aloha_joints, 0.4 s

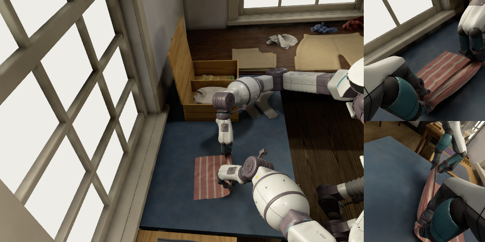R joints 92 45 -55 108 93 -75 -34, 667 -88 54, -1 1 -100, 3 100 1, 0, tips 17 48 153, 28 62 154, 6 61 155. L joints 142 56 -117 129 56 -50 76, 648 118 76, -4 -16 -99, -97 25 -1, 0, tips 21 -51 153, 36 -60 154, 6 -59 153. Torso joints 312. Base. Camera 633 882 1156, 18 -72 -67, -98 -14 -11
[2.482, 0.985, -2.048, 2.258, 0.970, -0.869, 1.324, 0.00, 0.021, -0.051, 0.153, 0.036, -0.060, 0.154, 0.006, -0.059, 0.153, 1.611, 0.786, -0.967, 1.889, 1.619, -1.314, -0.593, 0.00, 0.017, 0.048, 0.153, 0.028, 0.062, 0.154, 0.006, 0.061, 0.155, 0.312, 0.000, 0.000, 0.000]

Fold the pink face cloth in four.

[2.502, 0.945, -2.039, 2.150, 1.052, -0.853, 1.280, 0.00, 0.025, -0.076, 0.142, 0.029, -0.045, 0.147, 0.007, -0.053, 0.150, 1.667, 0.720, -0.964, 1.762, 1.642, -1.368, -0.655, 0.00, 0.025, 0.074, 0.142, 0.029, 0.043, 0.146, 0.006, 0.051, 0.150, 0.311, 0.000, 0.000, 0.000]
